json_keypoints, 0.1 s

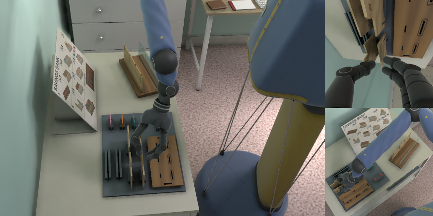R 547 418 950, 22 48 -85, -97 -1 -26, 17, tips 0 -20 177, 15 19 178, -15 19 178. Camera 465 1281 2110, 3 -69 -73, -99 -10 6
{"arm": {"points": [520.6, 360.3, 1051.9, 564.9, 418.5, 955.0, 529.4, 418.1, 945.5], "thumb": [0.0, -20.1, 176.9], "index": [15.2, 19.2, 178.2], "middle": [-15.2, 19.3, 177.8]}}

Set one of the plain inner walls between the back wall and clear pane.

{"arm": {"points": [520.8, 379.1, 1045.6, 565.7, 437.2, 949.0, 530.8, 435.2, 938.4], "thumb": [0.0, -20.2, 176.8], "index": [15.2, 19.2, 178.6], "middle": [-15.2, 19.4, 177.8]}}
